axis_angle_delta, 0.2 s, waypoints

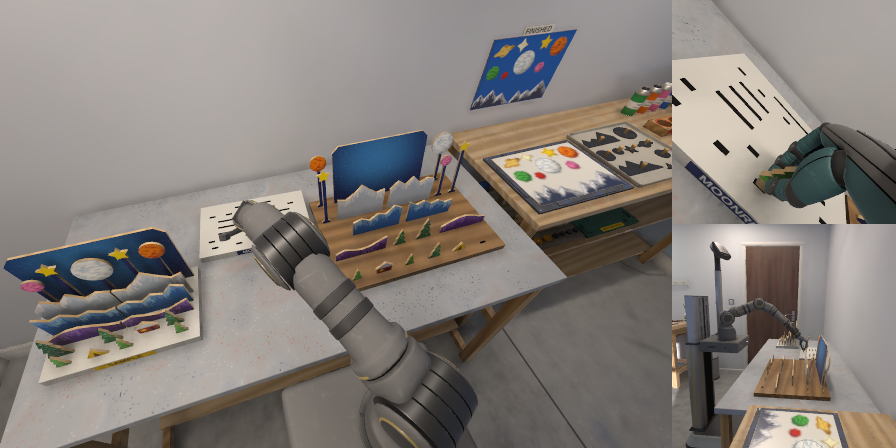R 638 178 54, 2 -2 -100, 100 -7 3, 2, tips 13 31 104, 18 46 106, 4 46 106. Base. Head -18 49. Camera 14 135 760, 62 -20 -75, -31 -95 0

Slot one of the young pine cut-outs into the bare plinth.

position: 0.0 0.1 -0.7; rotation: -0.48 -0.78 0.39 0.1; gripper: 0.0; thumb: 0.0 0.8 -0.3; index: -0.1 -0.6 -0.2; middle: 0.0 -0.3 -0.1
